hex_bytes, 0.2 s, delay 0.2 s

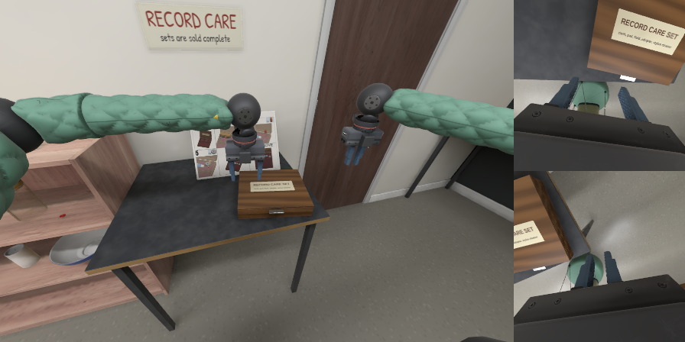R 341 318 530, 0 100 0, 100 0 5, 20. L -35 329 454, 0 100 2, 100 0 6, 74. Base. Camera 530, 0 56 83, 100 0 0

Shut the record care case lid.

801806803800800800D268047FE7F97F18027FE54A800800800
